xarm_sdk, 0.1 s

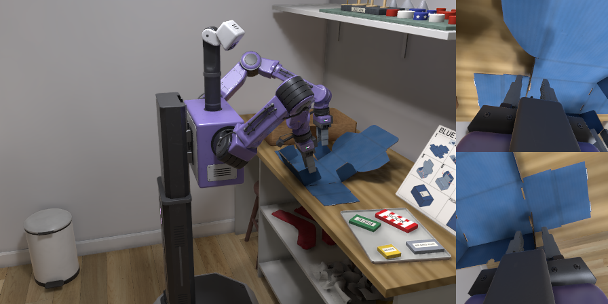R 408 -106 89, 29 1 -96, -7 -100 -4, 40. L 572 138 92, 8 -8 -99, -4 -100 8, 40. Base. Camera -260 -1583 778, 21 91 -37, 97 -23 -1
right.set_servo_cartesian([408.0, -105.7, 89.4, -177.8, -16.9, -4.9])
right.set_gripper_position(362)
left.set_servo_cartesian([571.7, 138.2, 92.1, 175.7, -4.7, -2.2])
left.set_gripper_position(361)
base.move(0.0, 0.0, 0.0)

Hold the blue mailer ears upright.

right.set_servo_cartesian([410.9, -105.6, 77.2, -177.7, -17.0, -4.8])
left.set_servo_cartesian([571.8, 136.8, 80.0, 175.7, -4.9, -2.3])
